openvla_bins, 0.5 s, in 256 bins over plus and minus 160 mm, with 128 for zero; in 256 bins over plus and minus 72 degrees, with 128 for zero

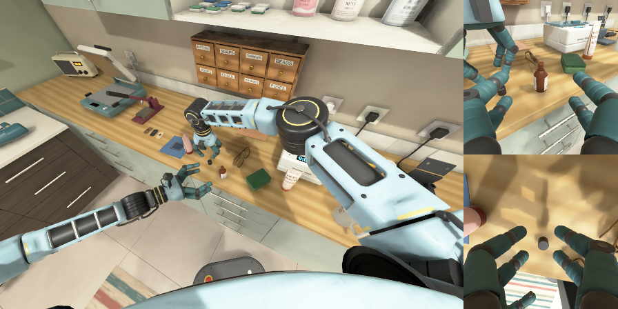R -99 -11 667, 2 55 84, 98 15 -12, 33, tips 19 -25 131, 19 24 131, -19 24 131, -19 -24 131. L -110 85 574, 83 -32 47, 55 66 -52, 78, tips 19 47 131, 19 -47 131, -19 -47 131, -19 47 131. Camera 575, 0 -62 -79

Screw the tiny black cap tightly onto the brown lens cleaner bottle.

129 135 136 128 128 128 76 128 128 128 128 128 128 128 128 128 128 128 128 128 129 128 128 128 128 178 128 128 128 128 128 128 128 128 128 128 128 128
